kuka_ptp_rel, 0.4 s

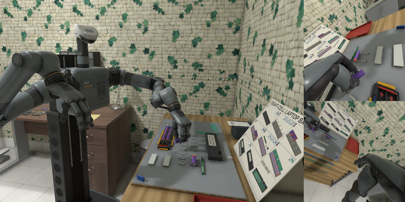R joints -13 66 50 119 -102 96 -172, 399 -404 237, 0 -1 -100, 100 -1 0, 96, tips 17 -13 122, 29 106 123, 6 107 125, -18 107 121. L joints 70 44 -71 100 52 -59 50, 637 -5 73, 1 1 -100, -89 46 0, 12, tips 17 -32 123, 25 -61 125, 6 -61 125, -13 -42 57. Torso joints 600. Base. Camera 922 -881 461, -43 87 -22, 89 45 2

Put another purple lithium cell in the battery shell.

L: PTP_REL {A1 0.84, A2 2.48, A3 3.81, A4 -3.72, A5 29.17, A6 5.83, A7 -47.35}
L: GRIP(0.0)
